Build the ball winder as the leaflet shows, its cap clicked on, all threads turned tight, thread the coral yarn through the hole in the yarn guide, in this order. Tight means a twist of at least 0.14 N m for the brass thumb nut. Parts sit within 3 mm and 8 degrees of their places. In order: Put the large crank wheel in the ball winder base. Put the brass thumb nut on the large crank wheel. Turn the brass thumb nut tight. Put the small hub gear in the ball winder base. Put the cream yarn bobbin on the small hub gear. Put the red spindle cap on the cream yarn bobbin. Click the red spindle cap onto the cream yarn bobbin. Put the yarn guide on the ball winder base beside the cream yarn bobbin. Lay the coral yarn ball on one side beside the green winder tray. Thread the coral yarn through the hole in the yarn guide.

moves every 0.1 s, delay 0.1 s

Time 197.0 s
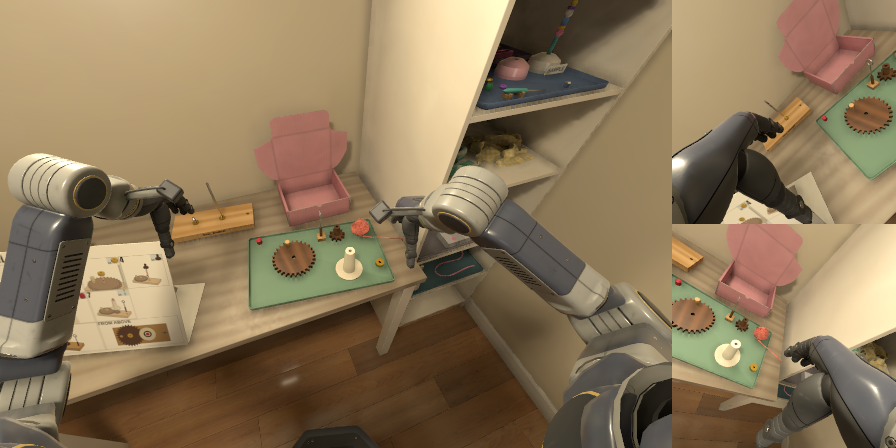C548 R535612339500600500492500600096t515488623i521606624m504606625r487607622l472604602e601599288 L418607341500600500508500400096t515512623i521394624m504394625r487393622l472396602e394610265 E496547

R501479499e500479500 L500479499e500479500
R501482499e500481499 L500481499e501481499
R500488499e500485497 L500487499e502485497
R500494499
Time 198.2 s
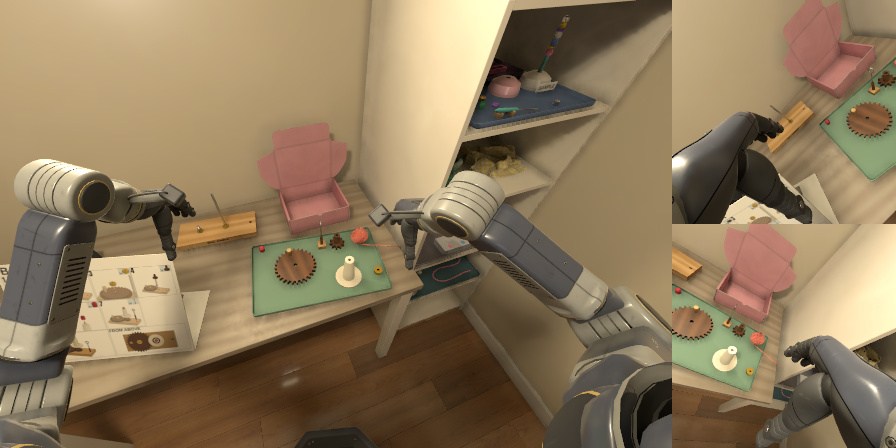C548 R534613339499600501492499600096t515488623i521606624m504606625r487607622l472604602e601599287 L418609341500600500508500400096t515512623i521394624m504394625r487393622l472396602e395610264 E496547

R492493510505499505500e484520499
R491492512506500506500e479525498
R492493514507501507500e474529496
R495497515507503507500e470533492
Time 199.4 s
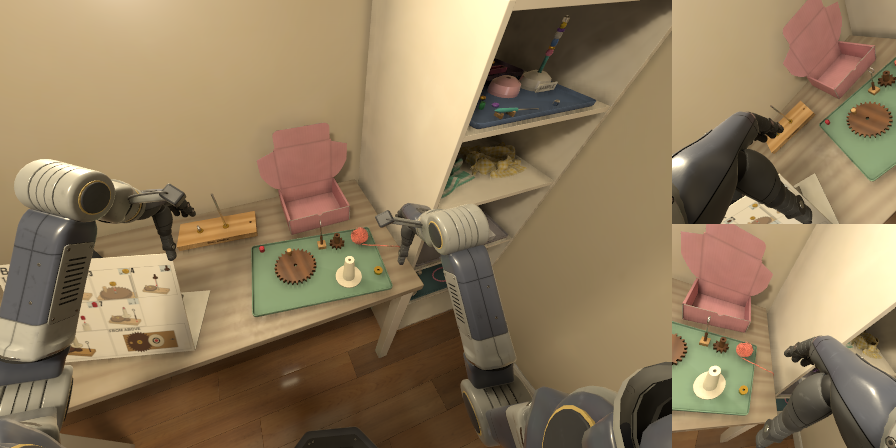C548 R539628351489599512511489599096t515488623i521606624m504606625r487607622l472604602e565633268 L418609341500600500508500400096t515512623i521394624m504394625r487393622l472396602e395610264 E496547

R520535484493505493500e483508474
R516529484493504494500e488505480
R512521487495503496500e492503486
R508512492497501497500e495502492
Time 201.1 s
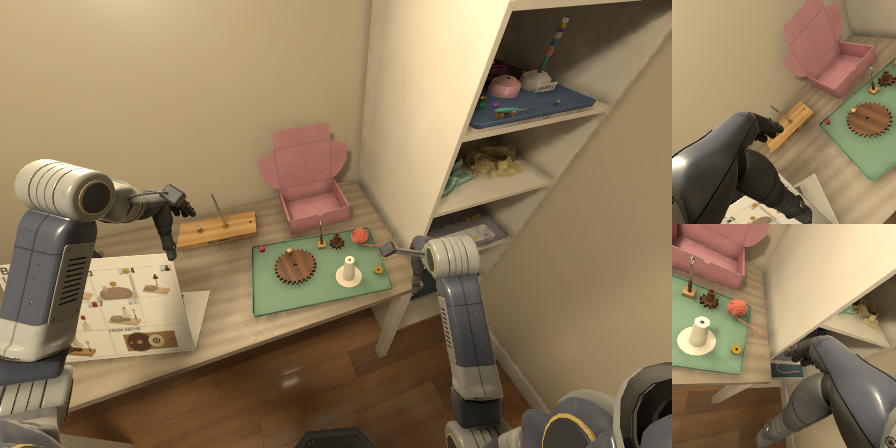C548 R549645343500600500518500598096t515488623i521606624m504606625r487607622l472604602e556638253 L418609341500600500508500400096t515512623i521394624m504394625r487393622l472396602e395610264 E496547

B515513509
B523519514
B529524518
B534529522
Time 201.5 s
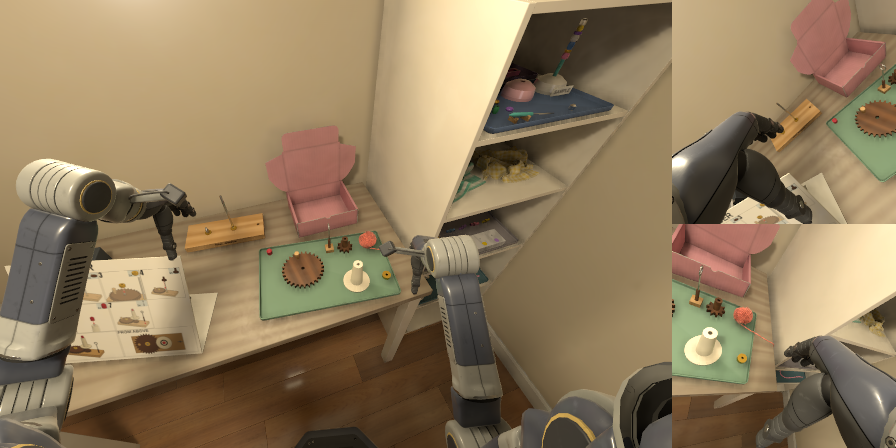C547 R548645343500600500518500598096t515488623i521606624m504606625r487607622l472604602e555638255 L418609342500600500508500400096t515512623i521394624m504394625r487393622l472396602e394611265 E496547

B539533525
B543537527
L499499498 B546539529
B548542531
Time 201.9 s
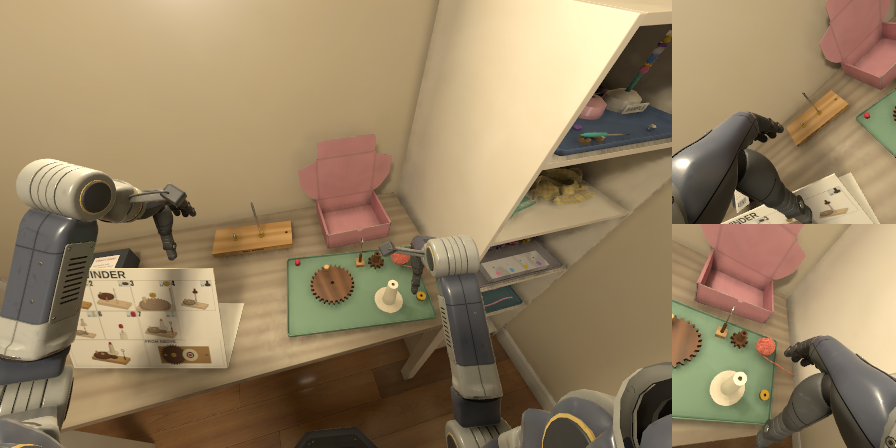C547 R548645343500600500518500598096t515488623i521606624m504606625r487607622l472604602e556638254 L418609341500600500508500400096t515512623i521394624m504394625r487393622l472396602e395610264 E496547

B550543532
B551544532
B551544532
B549543532
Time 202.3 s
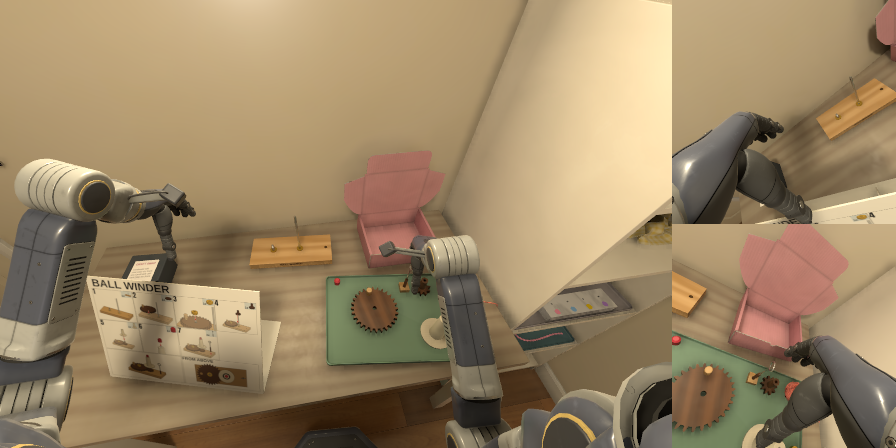C548 R548645343500600500518500598096t515488623i521606624m504606625r487607622l472604602e556638253 L418609341500600500508500400096t515512623i521394624m504394625r487393622l472396602e395610264 E496547

R501499498 B547540531
B544538528
B541535526
B536531523
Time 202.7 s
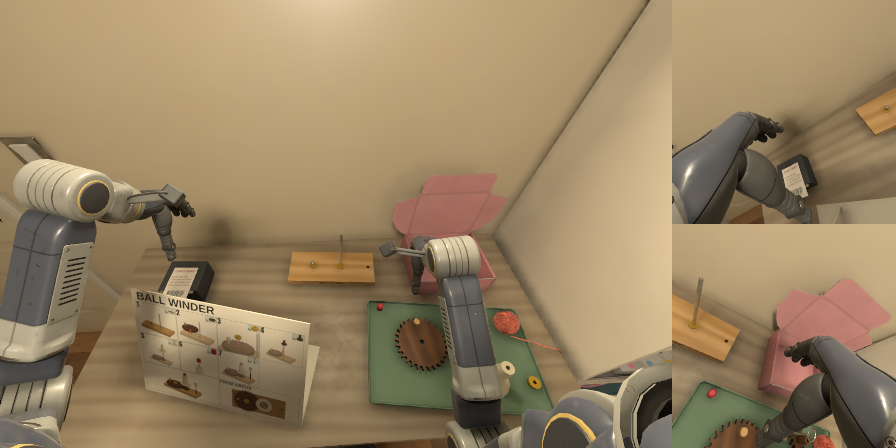C548 R549645342500600500518500598096t515488623i521606624m504606625r487607622l472604602e557638253 L418609341500600500508500400096t515512623i521394624m504394625r487393622l472396602e396610263 E496547

B531526520
B525521516
B519516512
B512510507
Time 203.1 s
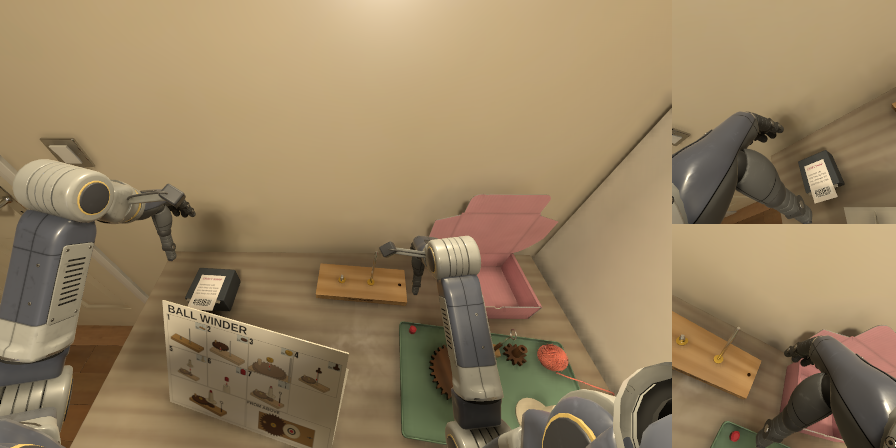C548 R549645342500600500518500598096t515488623i521606624m504606625r487607622l472604602e557638252 L419609340500600500508500400096t515512623i521394624m504394625r487393622l472396602e396610263 E496547

B506504503
hold
hold
hold
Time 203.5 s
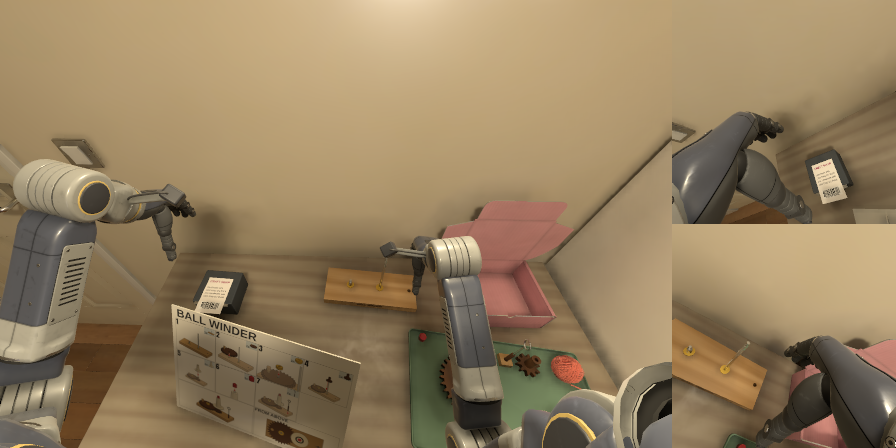C548 R549645342500600500518500598096t515488623i521606624m504606625r487607622l472604602e557638253 L419609341500600500508500400096t515512623i521394624m504394625r487393622l472396602e396610263 E496547

hold
hold
E494503
E473514
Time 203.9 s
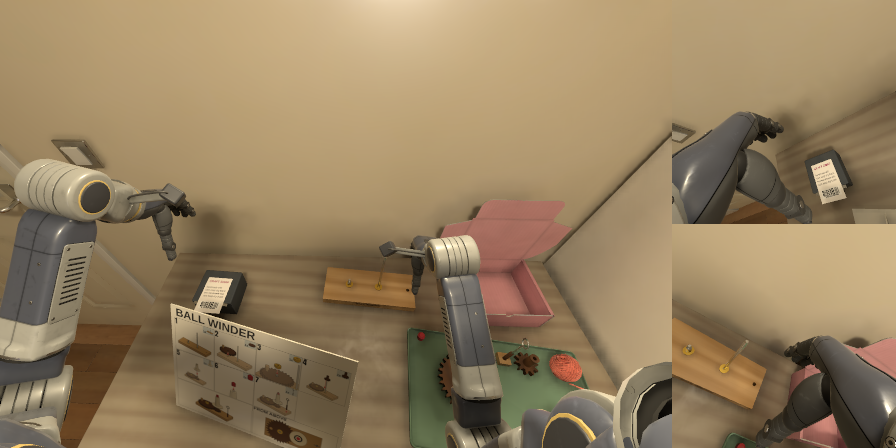C548 R549645343500600500518500598096t515488623i521606624m504606625r487607622l472604602e556638253 L418609341500600500508500400096t515512623i521394624m504394625r487393622l472396602e395610264 E496547

E443530
E416544
E405550
E417544
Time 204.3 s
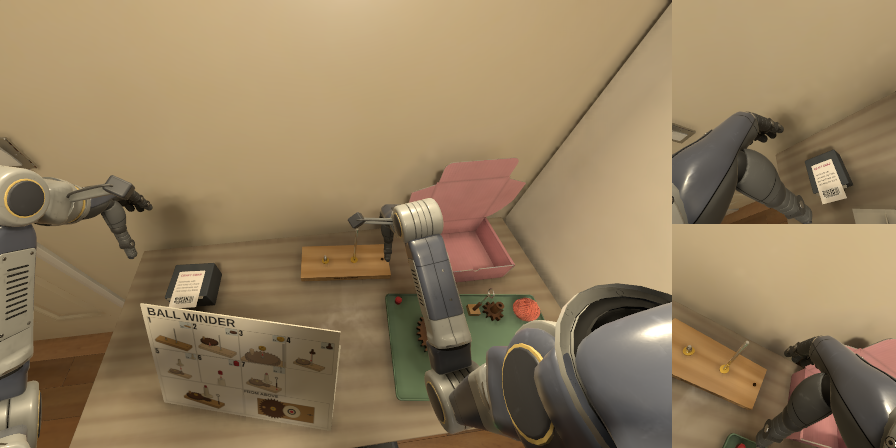C554 R525643351500600500498500600096t515488623i521606624m504606625r487607622l472604602e550635265 L397607324500600500528500404096t515512623i521394624m504394625r487393622l472396602e390608243 E484553

E446528
hold
hold
hold
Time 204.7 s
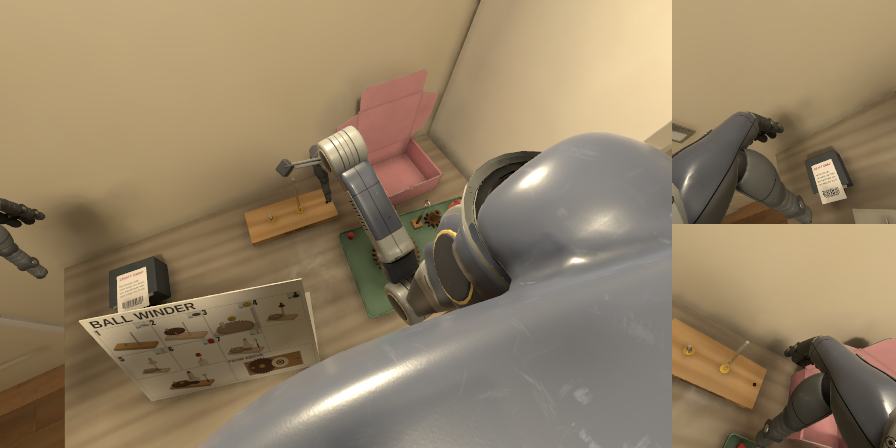C562 R490640355500600500470500595096t515488623i521606624m504606625r487607622l472604602e538633280 L375604293500600500554500416096t515512623i521394624m504394625r487393622l472396602e391605214 E468562

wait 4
Rt500497499i500504498m500502499
Rt499489495i500513494m500508496r500505498l500502499
Rt499482489i500518489m500513492r500509495l499507495
Rt502480486i500521484m500519486r500518488l498515488
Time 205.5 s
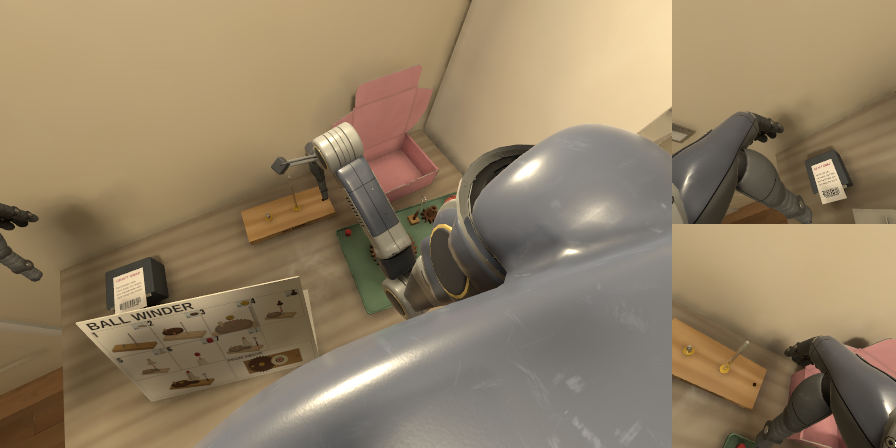C562 R488640355500600500469500595096t515484622i521608623m504609624r487608621l472605602e537632280 L374604292500600500555500416096t515512623i521394624m504394625r487393622l472396602e391605213 E467562

Rt502486488i500514487m500513489r500519486l498516485
Rm500511491
Rt498497497r500507493
Rt499499499l500504496
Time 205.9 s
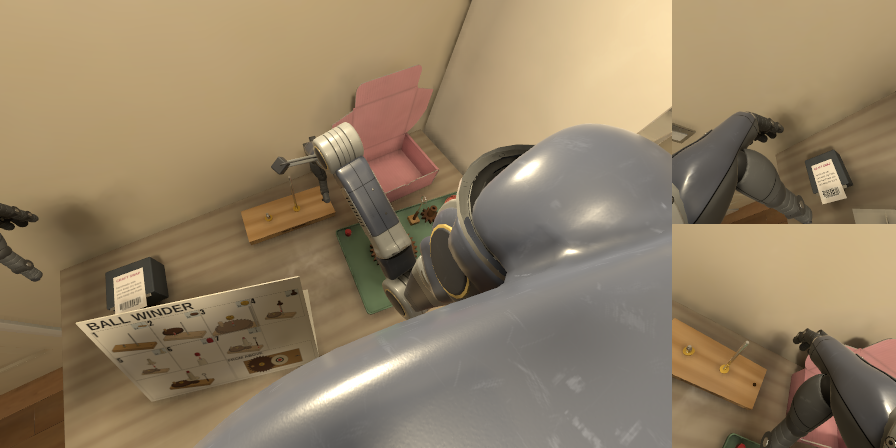C562 R488640355500600500469500595096t516465608i521628608m504627611r487628607l470619590e537632280 L374604292500600500555500416096t515512623i521394624m504394625r487393622l472396602e391605213 E467562

R503501498l499504496
R511507495500503500500l499504495
R522515490500506500500
R532524485500508500500
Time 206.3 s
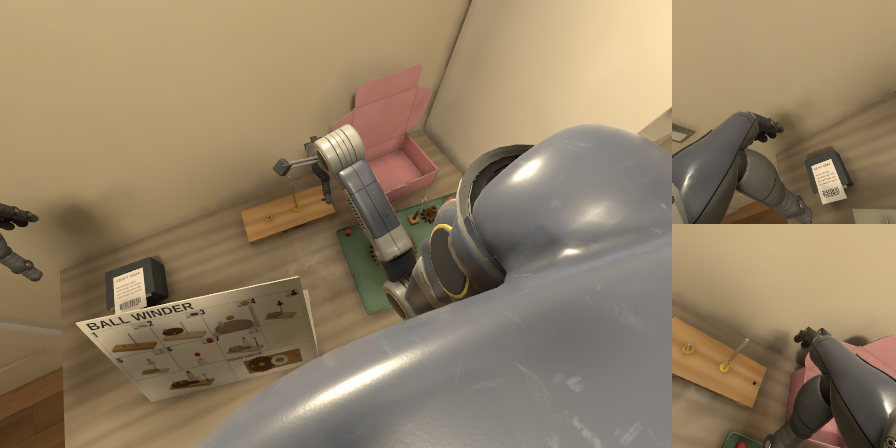C562 R490641354500600500471500596096t515464607i521629607m504630608r487630604l470623586e538633278 L374604292500600500555500416096t515512623i521394624m504394625r487393622l472396602e391605213 E467562

R539530481500509500500
R543533479500511500500
R544533479500511500500
R543533480500511500500
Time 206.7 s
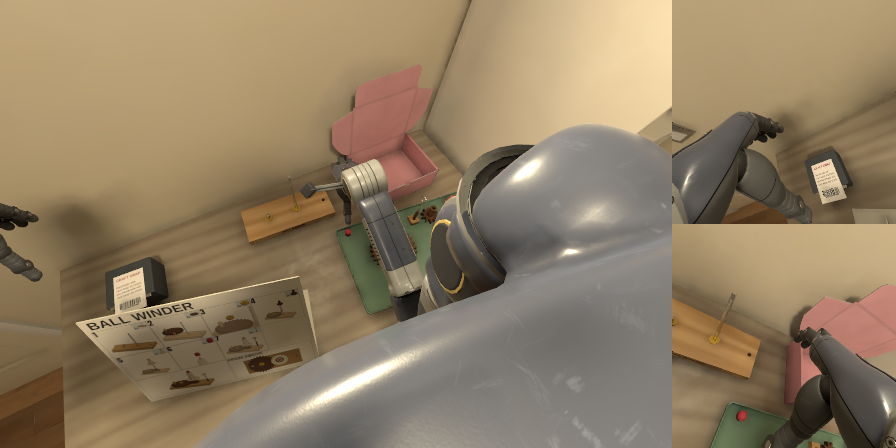C562 R506654347500600500485500599096t515464607i521629607m504630608r487631604l470623586e540632255 L374604292500600500555500416096t515512623i521394624m504394625r487393622l472396602e391605213 E467562

R543533480500511500500
R544534480500511500500
R543534480500511500500e502484471
R541532480500511500500e510486477
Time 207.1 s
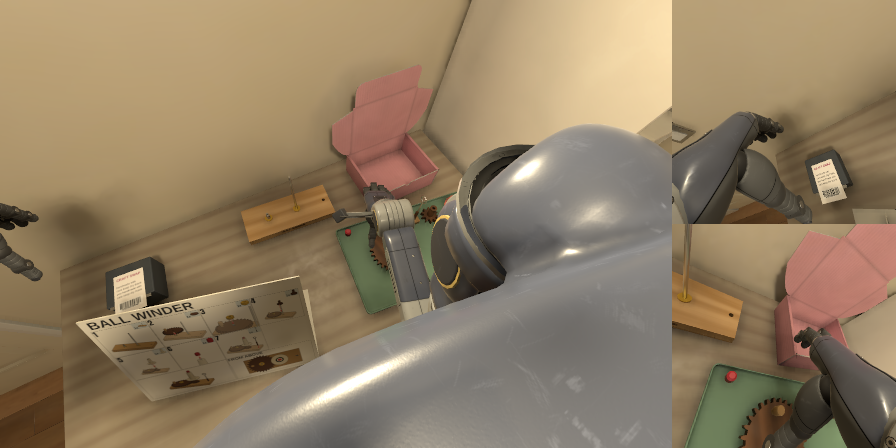C562 R525669338500600500502500600096t515464607i521629607m504630608r487631604l470623586e538624235 L374604292500600500555500416096t515512623i521394624m504394625r487393622l472396602e391605213 E467562

R538529482500510499500e510489483
R529522487500507499500e508493489
R519514492500504500500
R510506495500502500500
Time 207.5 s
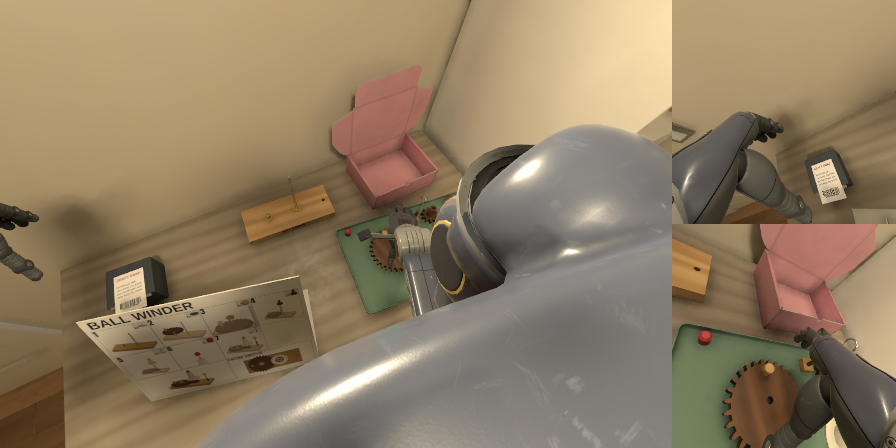C562 R541682331500600500516500599096t515464607i521629607m504630608r487631604l470623586e542620228 L374604292500600500555500416096t515512623i521394624m504394625r487393622l472396602e391605213 E467562

R503501498
hold
hold
R500511500
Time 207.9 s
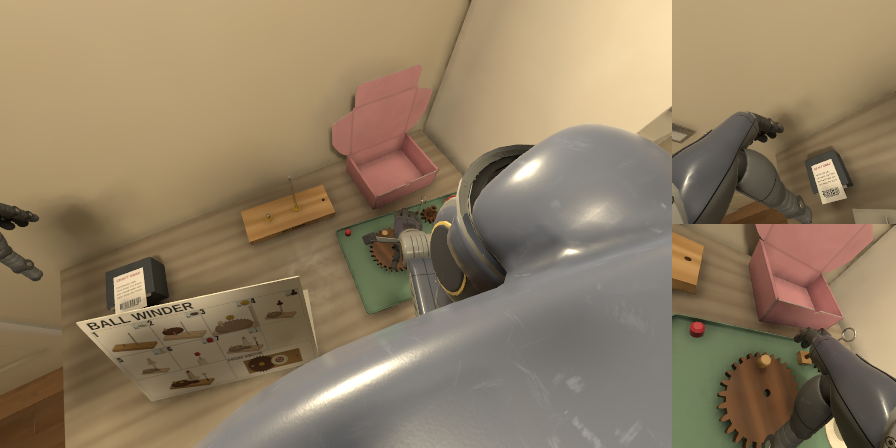C562 R543683330500600500518500598096t515464607i521629607m504630608r487631604l470623586e543619227 L374604292500600500555500416096t515512623i521394624m504394625r487393622l472396602e391605213 E467562

R499523499500501500500
R499528499
R500528500
R501523500
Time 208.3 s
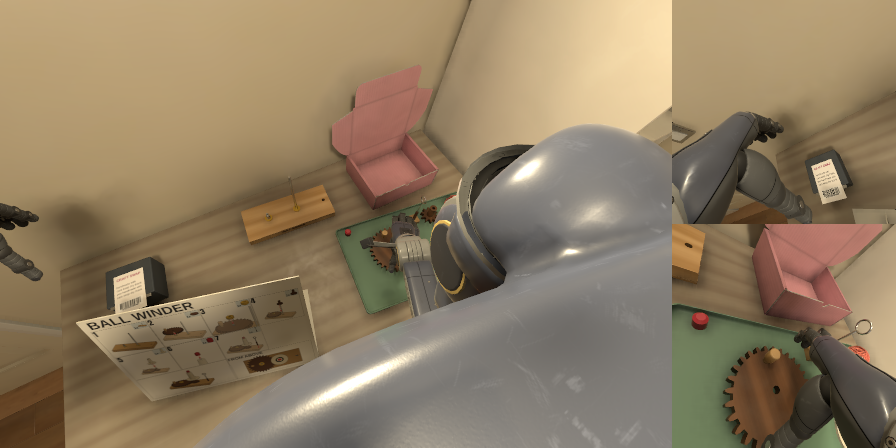C562 R543692330500600500518500598096t515464607i521629607m504630608r487631604l470623586e541620228 L374604292500600500555500416096t515512623i521394624m504394625r487393622l472396602e391605213 E467562

R501516500
R501508499
hold
hold
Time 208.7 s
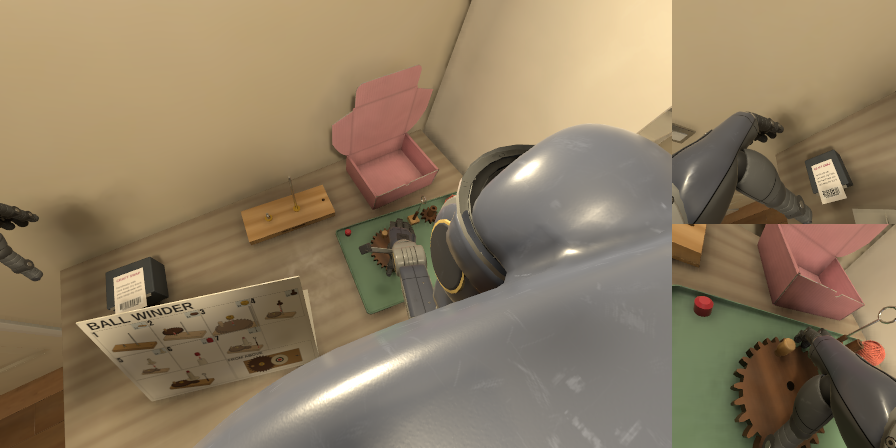C562 R543699330500600500518500598096t515464607i521629607m504630608r487631604l470623586e541621230 L374604292500600500555500416096t515512623i521394624m504394625r487393622l472396602e391605213 E467562

hold
Rt500504504i500496504m500496504r500496504l501496505
Rt500511509i500488510m500488510r500488510l502489511
Rt500512510m500488510l502489511
Rt500510507m500487509r500488509l501494505
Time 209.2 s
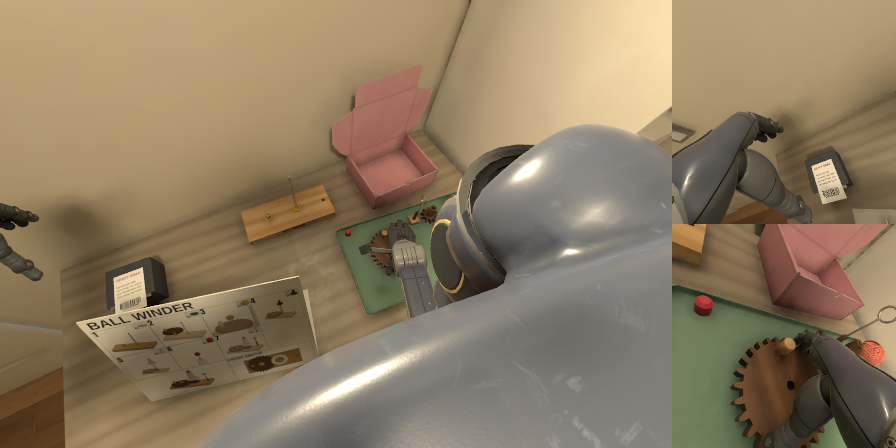C562 R543699330500600500518500598096t515470612i521624613m504624615r487623611l471616594e541621230 L374604292500600500555500416096t515512623i521394624m504394625r487393622l472396602e391605213 E467562

R501501499500500500500t501508505i500503498m500500499r500491507l500495504
Rt501508504i500503496r500501499
Rt500503502i500495503m500495501r500499500l500498501
Rt499504501i501488507m501491504r500496501
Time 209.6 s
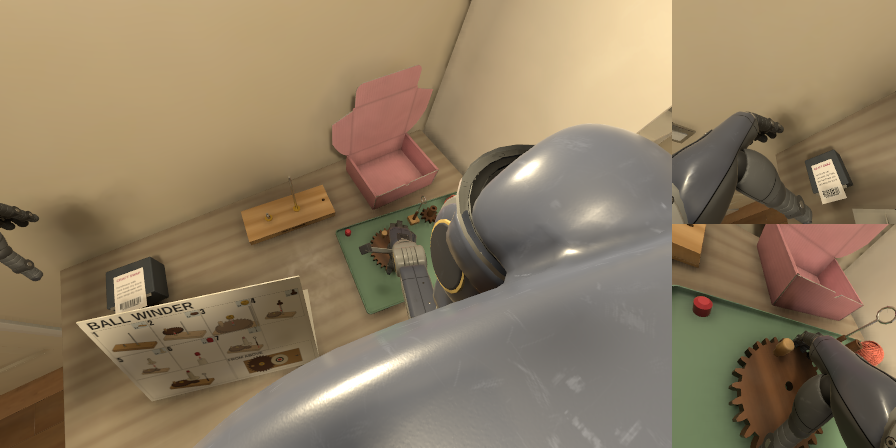C562 R543699330500600500518500598096t516474616i520624612m504623616r488619615l472610599e541621230 L374604292500600500555500416096t515512623i521394624m504394625r487393622l472396602e391605213 E467562

Rt499509503i500484508m501488505r500497501
Rt498511505i501487506r500498501
Rt498514506i501486506m500488505l500498502
Rt498515506i501488506
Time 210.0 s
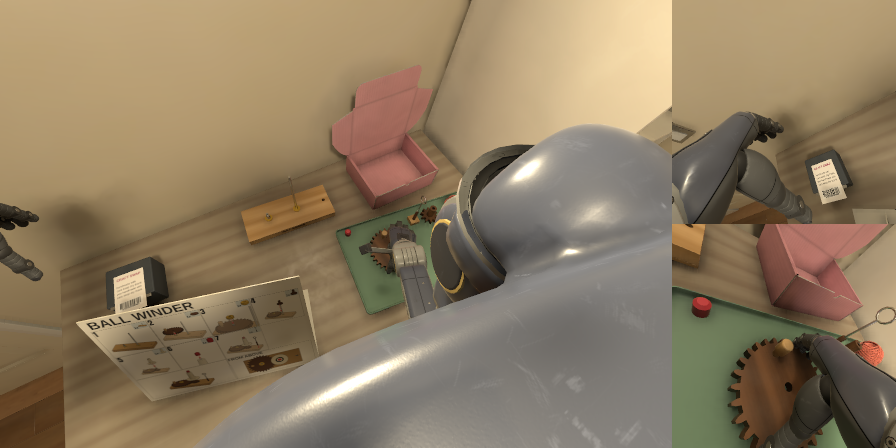C562 R543699330500600501518499598096t515474615i520618616m504619618r488617615l472609598e541621230 L374604292500600500555500416096t515512623i521394624m504394625r487393622l472396602e391605213 E467562

Rt501516506i500487506r500497501l500500501
Rt501517506i500486506m500487504
Ri500485506m500487504l500497502
hold
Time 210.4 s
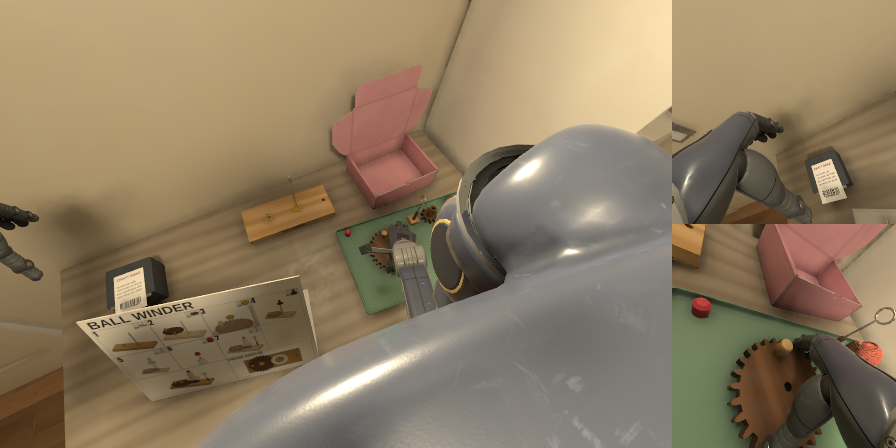C562 R543699330500600501518499598096t517476617i520618617m504619619r488617616l472608600e541621230 L374604292500600500555500416096t515512623i521394624m504394625r487393622l472396602e391605213 E467562

Rt499517505m500487504
R500501498
R498491498498499500500
R493480498498498501500t498516505i501484506m500486504
R477474501500495501500
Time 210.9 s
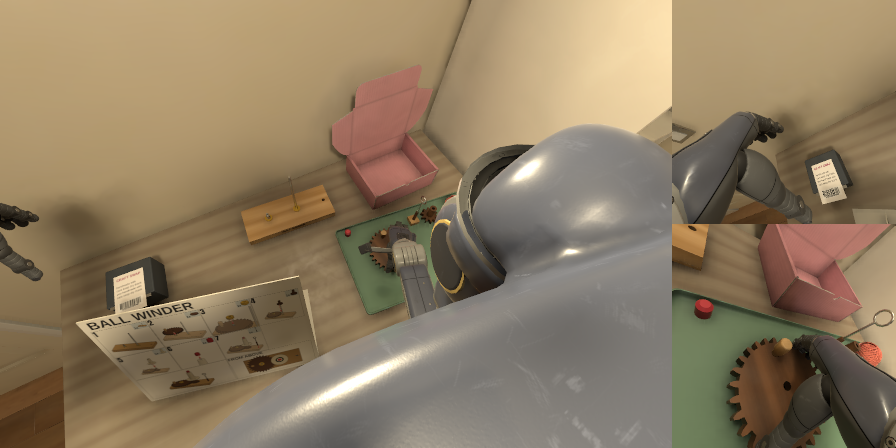C562 R542696329500600500517500598096t518478617i520618617m504618620r488617615l472604602e541621229 L374604292500600500555500416096t515512623i521394624m504394625r487393622l472396602e391605213 E467562

R461475501500492500500
R454476501500491500500t497517505i501484506m500487504l500499500
R451477502500490500500
R451477502500490500500
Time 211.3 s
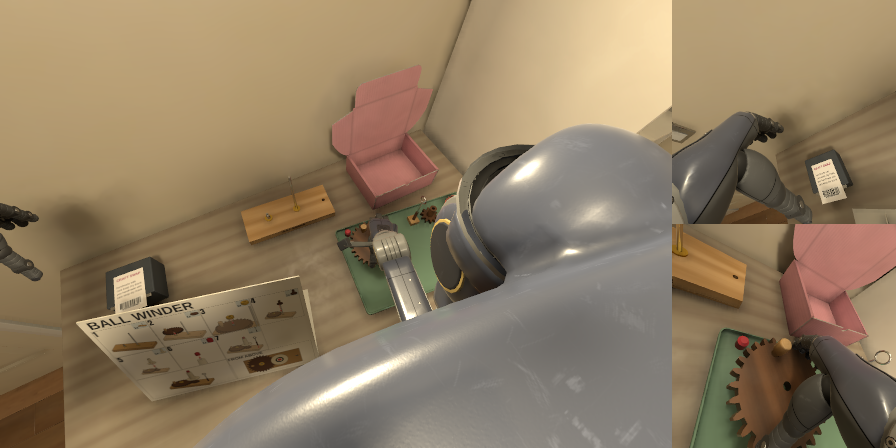C562 R524685330500600499506501600096t518477617i520617618m504618620r488617615l472603603e542620228 L374604292500600500555500416096t515512623i521394624m504394625r487393622l472396602e391605213 E467562

R451477502500490501500
R451477501500490501500
R451477501500489501500
R451477502500489501500
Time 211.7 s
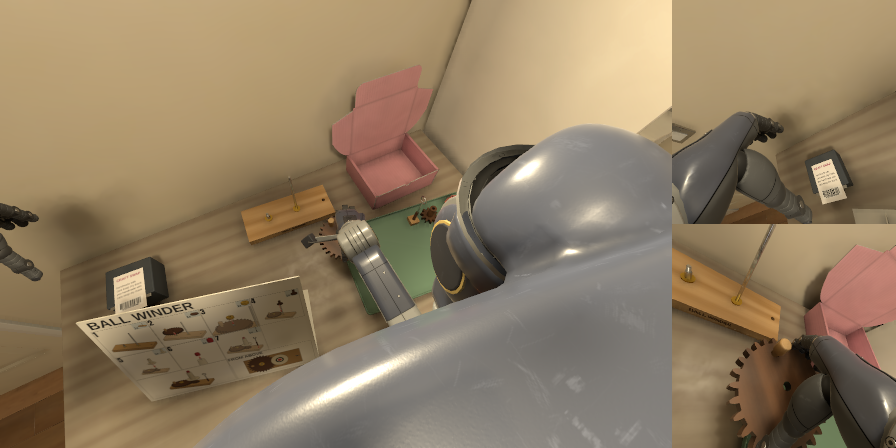C562 R502675330500600499490501599096t517477617i520617618m504618620r488617615l473600604e543624234 L374604292500600500555500416096t515512623i521394624m504394625r487393622l472396602e391605213 E467562

R451477502500490500500
R451478501500490500500
R451478501500490501500
R451477501500490501500
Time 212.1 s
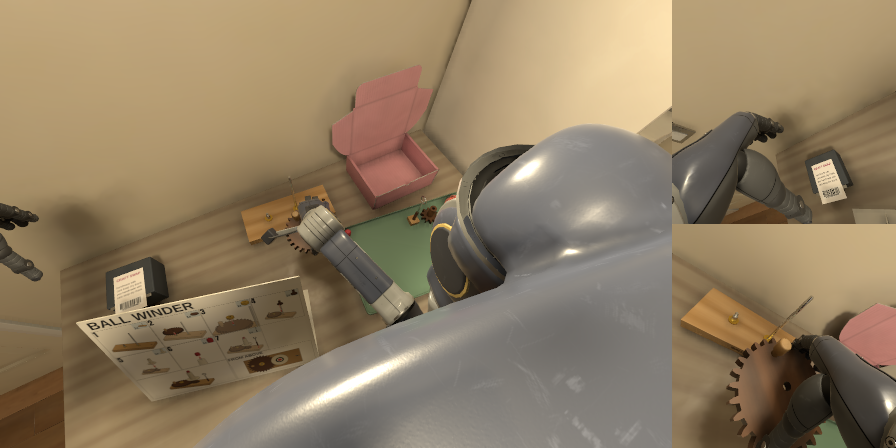C562 R479665331500600500474501597096t517477617i520617618m504618620r488617615l473600604e544630251 L374604292500600500555500416096t515512623i521394624m504394625r487393622l472396602e391605213 E467562

R451477502500489501500
R451478503500489501500
R452483505500489501500
R459500514500488501500
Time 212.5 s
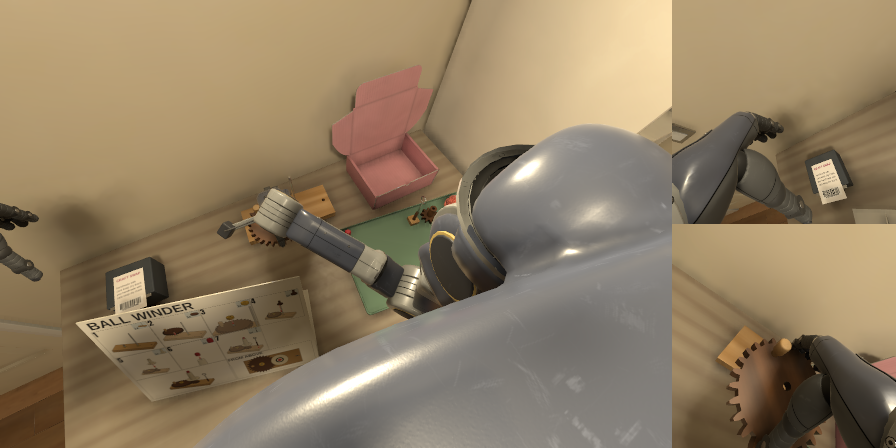C562 R457656332500600500458500591096t517477617i520617618m504618620r488617615l473600604e539633278 L374604292500600500555500416096t515512623i521394624m504394625r487393622l472396602e391605213 E467562

R469519523500487501500
R483533528500488501500
R495541530501490501500
R501543529501491501500
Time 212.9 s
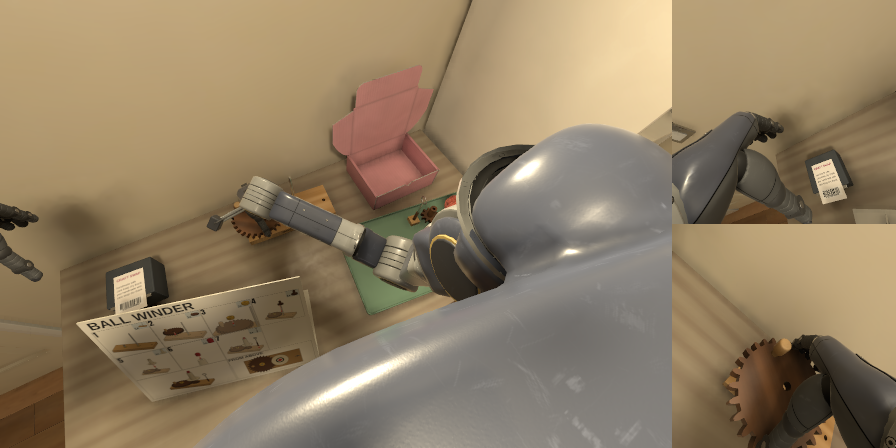C562 R445666342501600499442501582096t517477617i520617618m504618620r488617615l473601604e533630293 L374604291500600500555500416096t515512623i521394624m504394625r487393622l472396602e391605213 E467562

R501539526501492501500
R501529520501495502500
R502518514500497502500
R503509507
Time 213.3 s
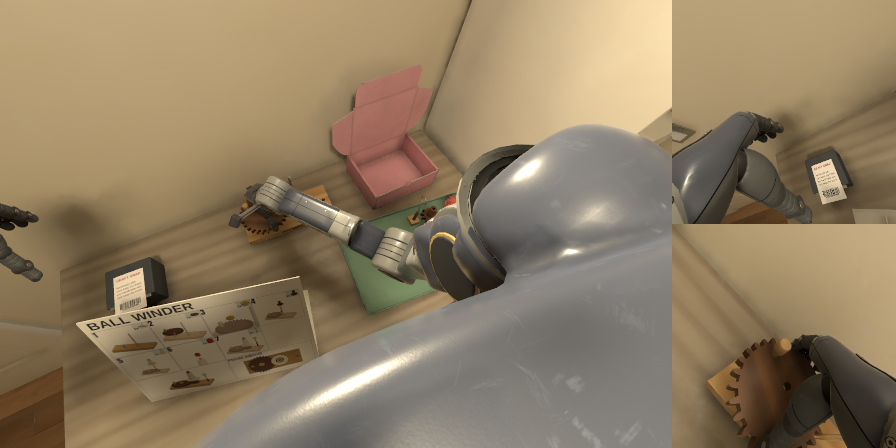C562 R444681352500600500434500575096t517477617i520617618m504618620r488617615l473601604e532628296 L374604291500600500555500416096t515512623i521394624m504394625r487393622l472396602e391605212 E467562

Rt499518505i500485506r499497502
R501499499501500500500
R501499499
Rr499495502
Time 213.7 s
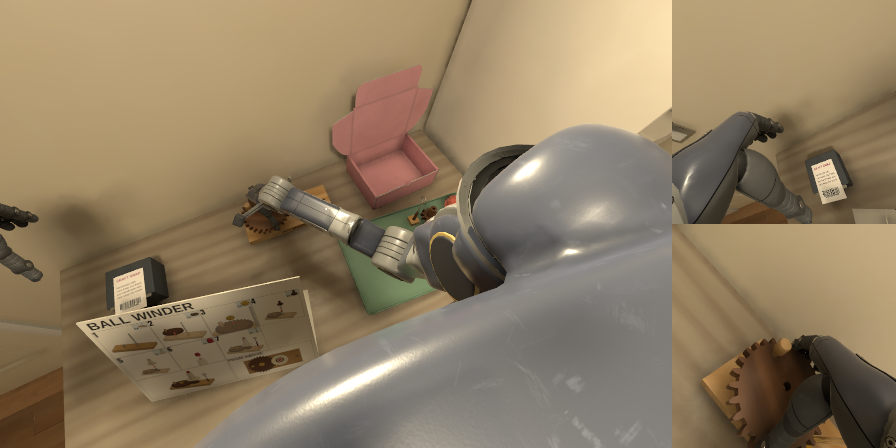C562 R444683353499600500434500575096t518477617i520617618m504618621r488617616l473601604e532628297 L374604291500600500555500416096t515512623i521394624m504394625r487393622l472396602e391605212 E467562

hold
Rt497519505i501484506
R501500500
R501502501500500501500
R501503501
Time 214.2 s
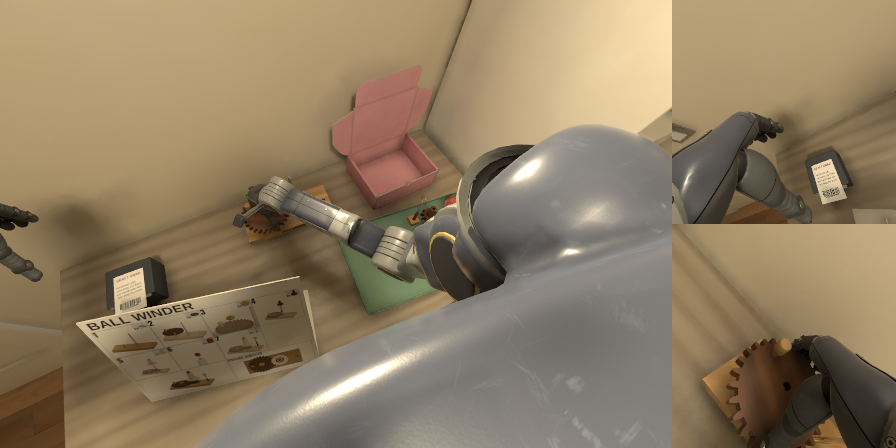C562 R444683354499600500434499575096t519477617i520617618m504618621r488616616l473601604e532628297 L374604291500600500555500416096t515512623i521394624m504394625r487393622l472396602e391605212 E467562

R502504501500500501500
R501503501t496519505r500496502
R502503500500500501500
R501504499
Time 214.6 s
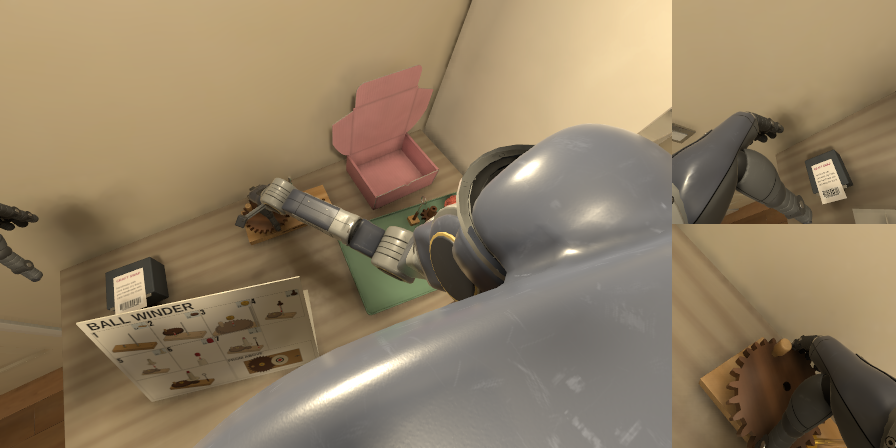C562 R445685354498600500433499575096t518477617i520617618m504618621r488616616l473601604e532628297 L374604291500600500555500416096t515512623i521394624m504394625r487393622l472396602e391605212 E467562

R501505499
R501504500m500488503r500494502
R501503500
R501504499
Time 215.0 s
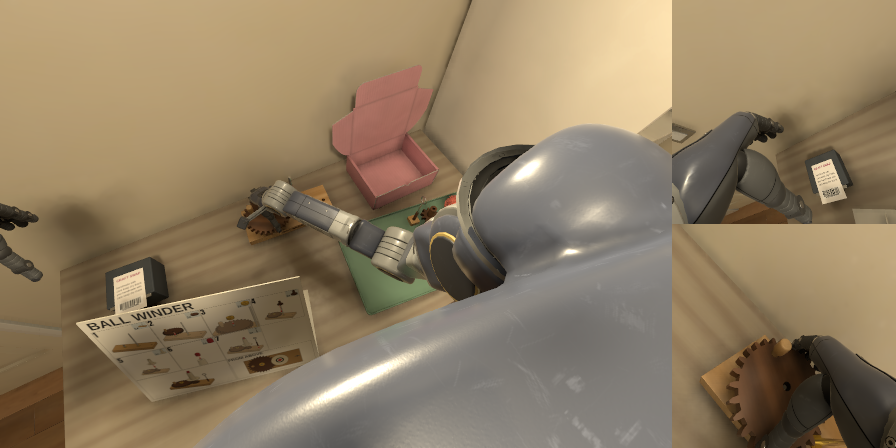C562 R445688354498600500433498575096t518477617i520617618m504618621r488616617l473601604e532628297 L374604291500600500555500416096t515512623i521394624m504394625r487393622l472396602e391605212 E467562

R501504499
R501504499t495519505r500496502
R501503500
R501504500
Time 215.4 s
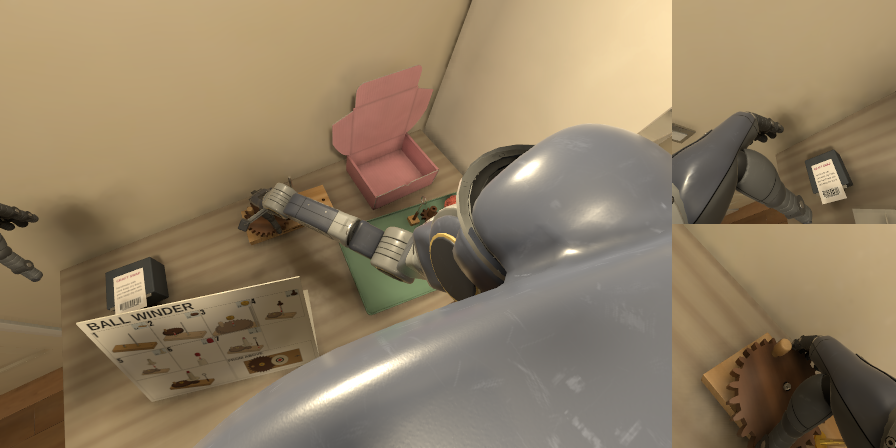C562 R445690354498600500433498575096t517477617i520617618m504618621r488616617l473602604e532628297 L374604291500600500555500416096t515512623i521394624m504394625r487393622l472396602e391605212 E467562

R501504500
R501502500t497520506r499494502
hold
hold
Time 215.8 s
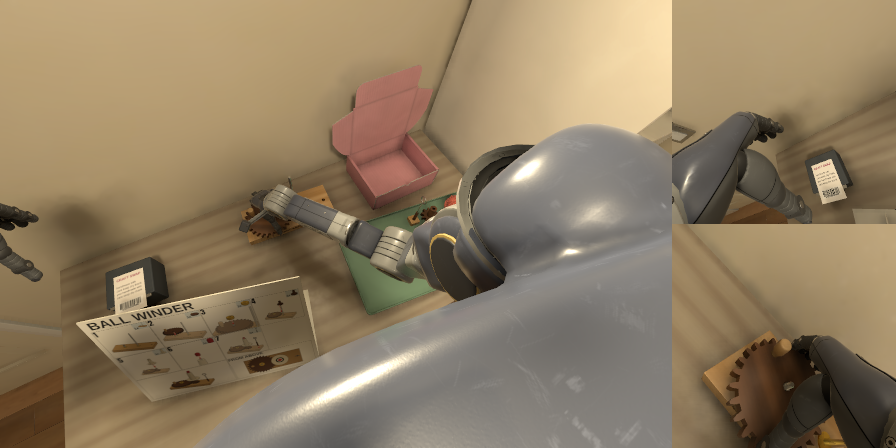C562 R445692354498600500433498575096t517477617i520617618m504618621r488616617l472602604e531628297 L374604291500600500555500416096t515512623i521394624m504394625r487393622l472396602e391605213 E467562

hold
Ri501485506m500489503r499496501
R502500500
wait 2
Rt499511504i500492503m500494502r500498501l500501500
Rt499500500i500499500m500499500r500500501
Rt499499499i500501499m500501499r500502499
Rt500497498i500502498m500503498r500503498l500502499
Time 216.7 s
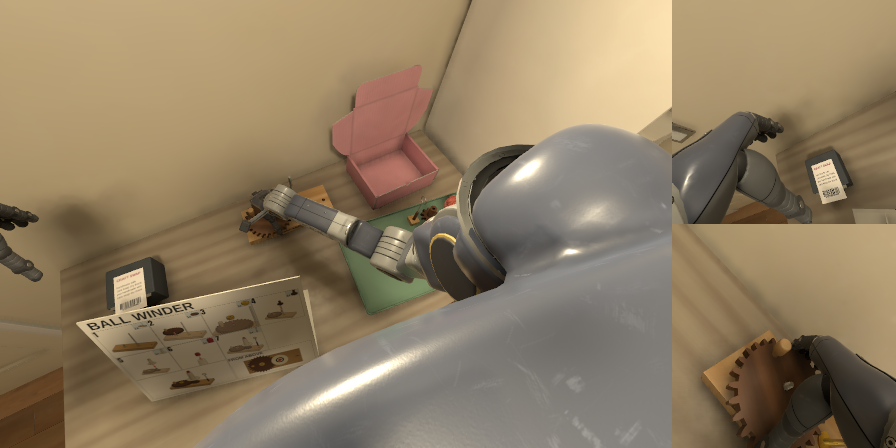C562 R445692354498600500433498575096t519476617i520618618m504618620r488617616l472603603e531628297 L374604292500600500555500416096t515512623i521394624m504394625r487393622l472396602e391605213 E467562

Rt502496497i500503497m500504497r500503497l500503498
R502499500t499493495i500509493m500508493r500506494l500510493
Rt494490489i500515487m500511488r500511490l498518484
Rt494492489i500515486m499510487r499509492l498517485
